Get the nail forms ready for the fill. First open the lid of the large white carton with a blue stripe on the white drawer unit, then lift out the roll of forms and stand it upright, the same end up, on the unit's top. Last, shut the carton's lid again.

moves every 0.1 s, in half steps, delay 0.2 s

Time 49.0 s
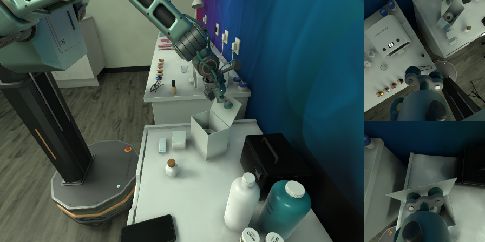C537 R533589393542589520543500410040e455487387 L481527465512599488431499428040e422449520

R483508493489470508500
R482508491487468508500
R483508493488468510500
R481508493488468510500
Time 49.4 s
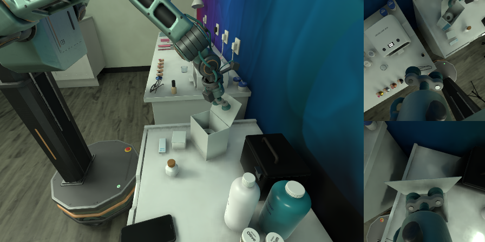C537 R530590392534592520559496419040e455488388 L480527465512599488431499428040e422449520

R481508493488468510500
R482508491485468509500
R483508493485468509500
R483508493488468510500
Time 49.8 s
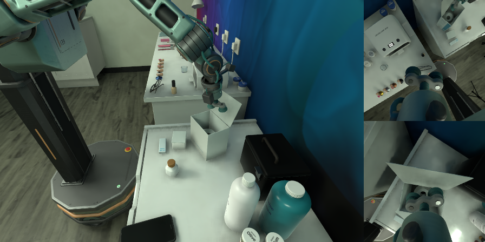C537 R526592390523596518577494436040e456490389 L480527465512599488431499428040e422449520

R483510493488470510500
R483512495487470508500
R487512494487468508500
R489514496488468510500
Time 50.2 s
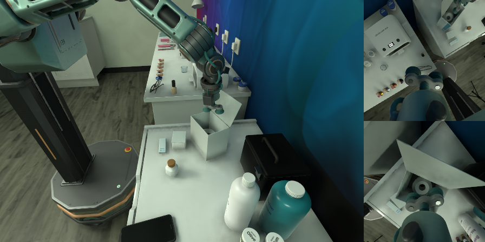C537 R522594388512599512590494458040e456493392 L480527465512599488431499428040e422449520

R493518497487470508500
R496520499487472508500
R498516500491478506500
R500510500494486503500
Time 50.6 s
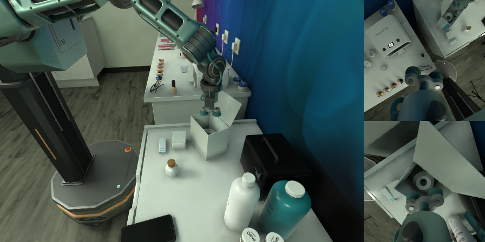C537 R519597387504600505598497481040e457497395 L480527465512599488431499428040e422449520

R500506500496494503500
hold
hold
R500516500500500500460
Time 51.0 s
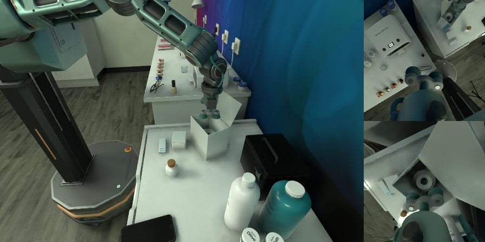C537 R519600387500600500600500493040e457501396 L481527465512599488431499428040e422449520

R500534500
R500552498
R500562500
R500564500
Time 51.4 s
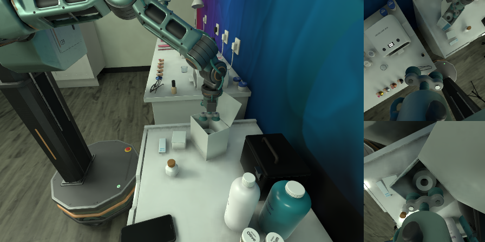C537 R519604387499600500600501493040e458504396 L480527465512599488431499428040e422449520

R500558498
R500546500
R500532500
R500524500
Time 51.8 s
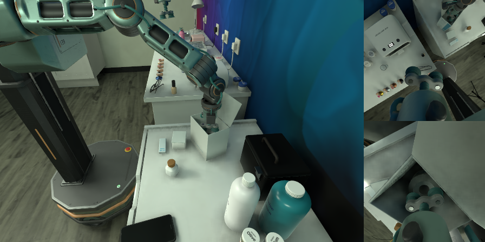C537 R519617387499600500600501493000e459516393 L481527465512599488431499428040e422449520

R498520500
R500510500
hold
hold
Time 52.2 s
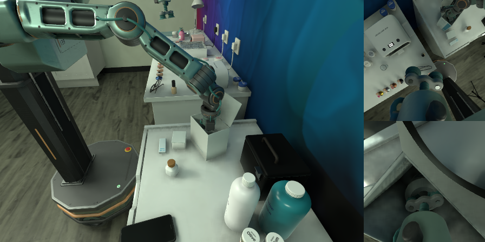C537 R519623387499600500600501493000e459521392 L480527465512599488431499428040e422449520

hold
R500482500
R500460500
R500434502
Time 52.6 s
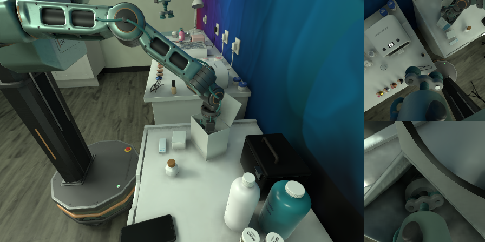C537 R519623387499600500600501492000e459522392 L480527465512599488431499428040e422449520

R498418500
R498410500
R500410500
R500412500
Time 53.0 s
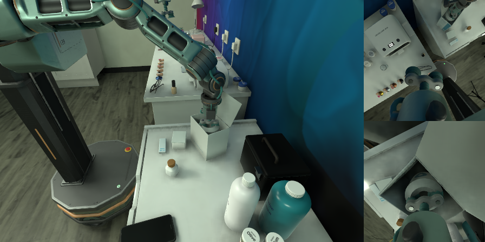C537 R519608387500600500600500493000e458510395 L480527465512599488431499428040e422449520

R500414498
R494416487
R487422472
R476450443
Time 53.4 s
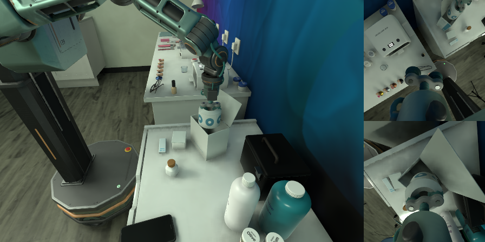C537 R519589387500600500600500493000e456495397 L481527465511599488431499428040e422449520

R463480419
R459498408
R459504404
R457504404500500500500
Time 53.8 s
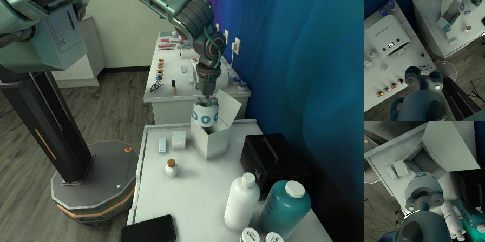C537 R513580373500600500600500493000e453484395 L480527465512599488431499428040e422449520

R457504406
R457504406
R457506404
R460520410
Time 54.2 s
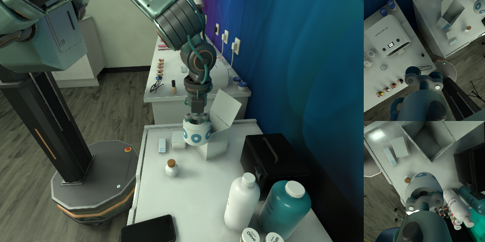C537 R504581352500600500600500493000e453482387 L480527465512599488431499428040e422449520

R464540421
R477568447
R490592475
R499602492
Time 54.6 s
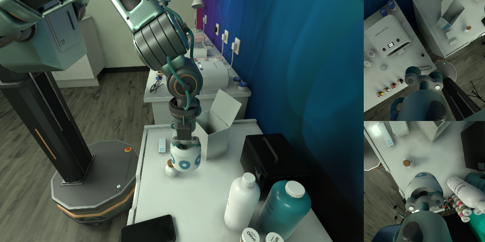C537 R495588334500600500600500493000e454485376 L480527465512599488431499428040e422449520

R500602498
R500596500
R500582500
R500560502
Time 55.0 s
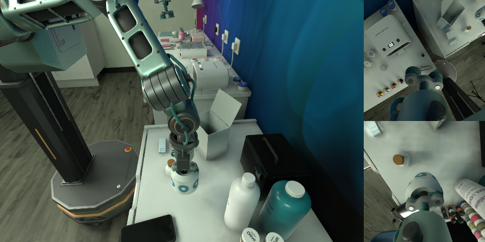C537 R495610332499600500600501493000e458501371 L481527465512599488431499428040e422449520

R500540502
R500528502
R498522500
R500512498
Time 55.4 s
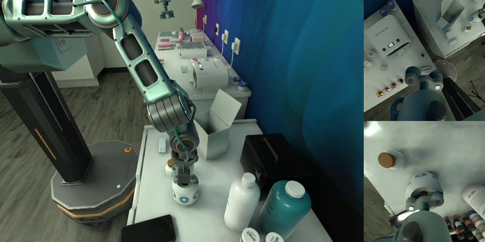C537 R495622332500600500600500493000e458512369 L481527465512599488431499428040e422449520

hold
hold
hold
R500504500500500500530
hold
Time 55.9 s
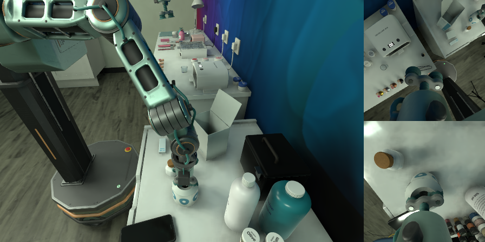C537 R495624332500600500600500493000e458515368 L480527465512599488431499428040e422449520

hold
hold
hold
hold
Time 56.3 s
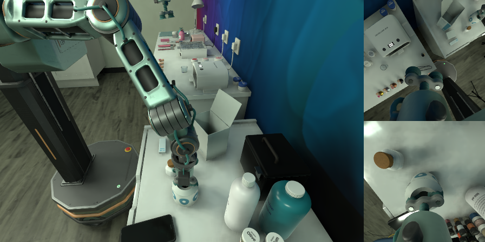C537 R495625332500600500600500493040e458515368 L480527465512599488431499428040e422449520

R500490500
R500474500
R501454506504506497500
R504440511507516493500
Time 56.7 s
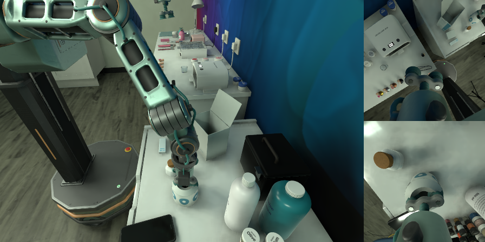C537 R495624332500600500600500493040e458514368 L480527465512599488431499428040e422449520

R507434515511524492500
R507436519515528491500
R510440521515530491500
R510442523514530489500e487444498
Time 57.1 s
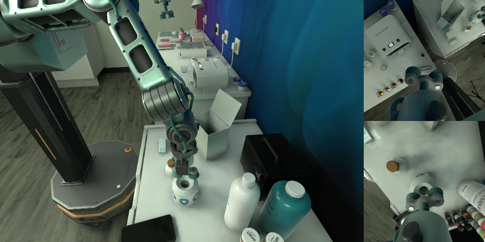C537 R496612334504600505598497482040e458503368 L480527465512599488431499428040e422449520

R511442527514530489500
R514444534515530491500
R519450541515530491500
R523456553514530489500
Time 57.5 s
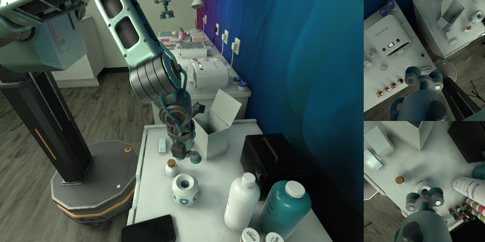C537 R498599339514598513591492459040e455490368 L481527465512599488431499428040e422449520

R529460564514530489500
R533464573514530489500
R536468579515528491500
R536470579515528491500
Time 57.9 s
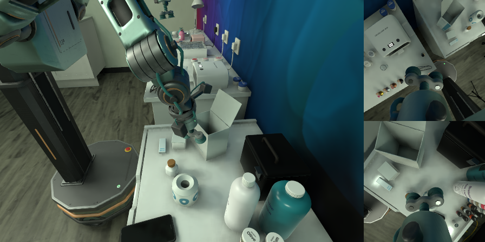C537 R503589350525595519578492439040e451480370 L480527465512599488431499428040e422449520

R537468581514530489500
R537468581514530489500
R536468579514528489500
R533472573514528489500
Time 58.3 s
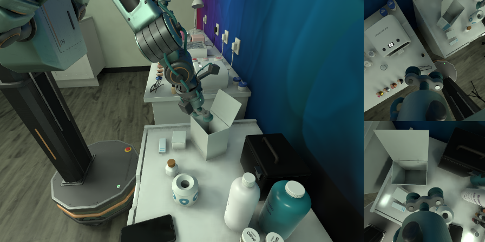C537 R511582368536590522562494422040e449474377 L481527465512599488431499428040e422449520

R529476564513524492500
R520482545507516495500
R511488527503510495500
hold
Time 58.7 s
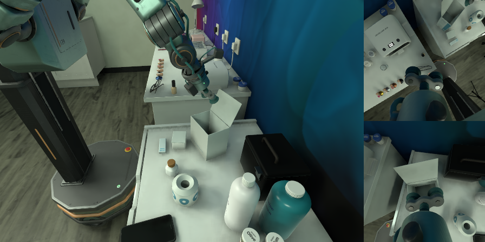C537 R518576384547585523544499410040e447470385 L480527465512599488431499428040e422449520

hold
hold
hold
R516500509498500502500
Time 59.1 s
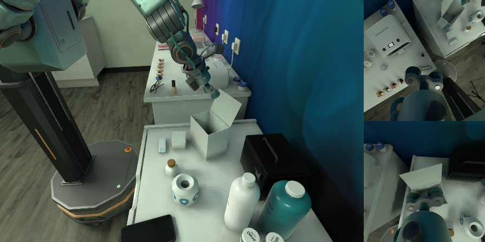C537 R519574388550584521540500408040e446469387 L480527465512599488431499428040e422449520

R534500522497500505500
R557502533497498509500
R572506540496498511500
R581508545494498511500
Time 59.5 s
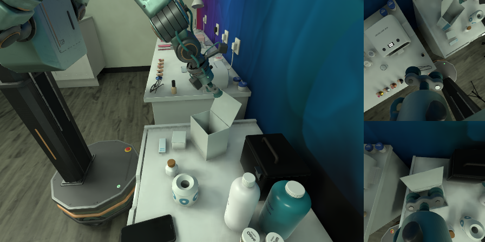C537 R523574390548585521540499408040e447471389 L480527465512599488431499428040e422449520

R577512545494498511500
R555530533497500509500
R529548517499500504500
R507552505
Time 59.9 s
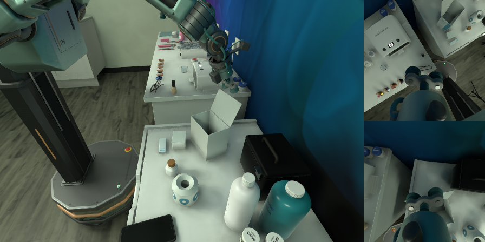C537 R540576399540590518542500409040e454484391 L481527465512599488431499428040e422449520

R489542496
R467516485502500498500
R449492476501500496500
R441488474503500491500
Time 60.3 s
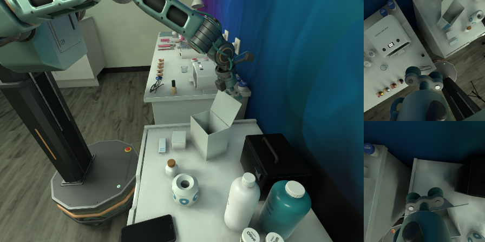C537 R542586401538591518542500409040e457495391 L481527465512599488431499428040e422449520

R438500472506500487500
R443516474507500484500
R447528475507500484500
R453538478506500489500e503506491
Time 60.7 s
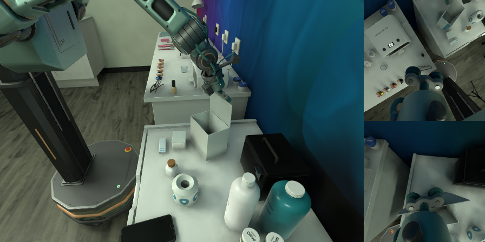C537 R530586396544588520542500409040e453483390 L480527465512599488431499428040e422449520

R458544481503500493500
R465546484
R471544487
R484538493
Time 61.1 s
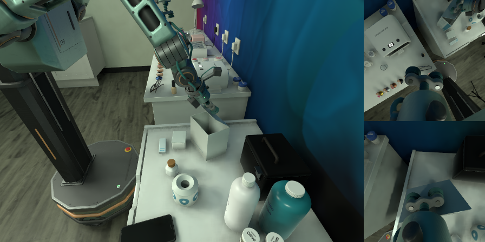C537 R520593391552582524542500409040e453483388 L481527465512599488431499428040e422449520

R498530498
R507522503
R507516505
R505508503
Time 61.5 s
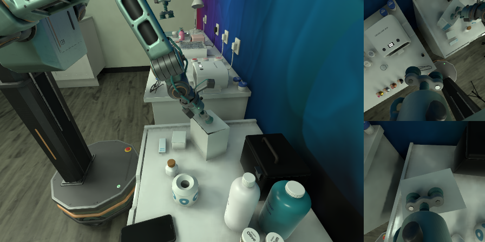C537 R516602389552582524542500409040e455489387 L481527465512599488431499428040e422449520

hold
R500502502
hold
R498500500
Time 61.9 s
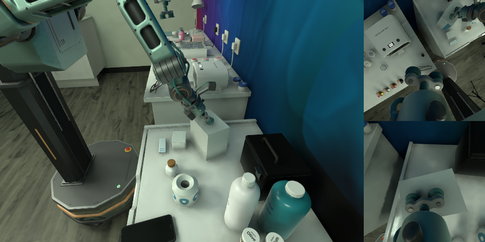C537 R517604389552582524542500409040e456491387 L480527465512599488431499428040e422449520

R491490497
R483474493
R474454490496502499500
R464440490491504497500
R459430495485504497500
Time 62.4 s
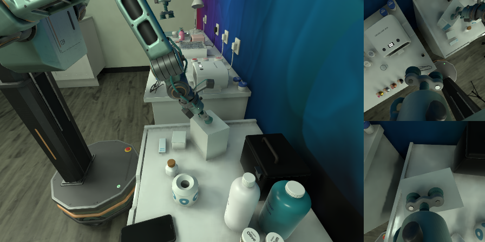C537 R515600388552582523542499409040e455488387 L481527465511599488431499428040e422449520

R459424497481506495500
R461428499481506495500
R465436498483506497500e454438541
R473452499487506498500e462450517
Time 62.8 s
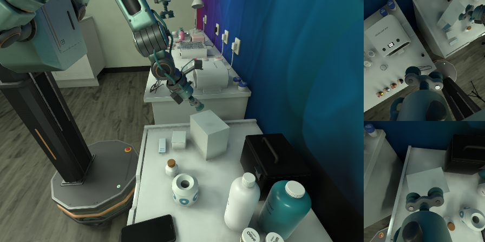C537 R506584387555582512538487408040e447472395 L480527465511599488431499428040e422449520

R481468497489504498500e473466507
R492484499e485484507
hold
hold
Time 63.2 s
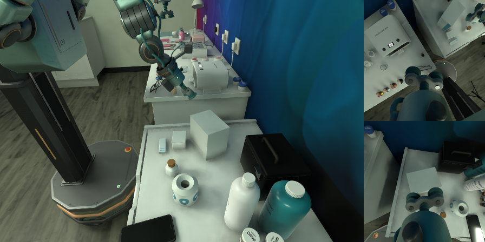C537 R500575386557582502535478409040e439461400 L480527465512599488431499428040e422449520

R500500500
hold
hold
hold
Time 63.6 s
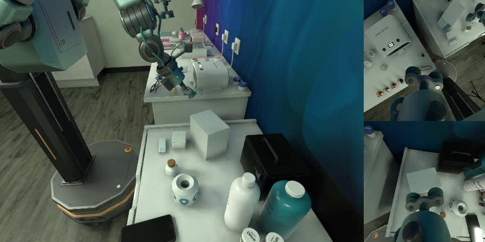C537 R501575387557582502535478409040e439461400 L481527465512599488431499428040e422449520

hold
hold
hold
hold
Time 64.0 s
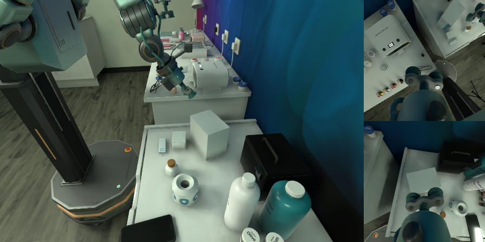C537 R501575387557582502535478409040e439461400 L481527465512599488431499428040e422449520

hold
hold
hold
hold
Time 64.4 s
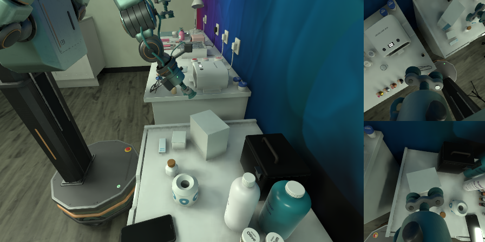C537 R501575387557582502535478409040e439461400 L481527465512599488431499428040e422449520

done
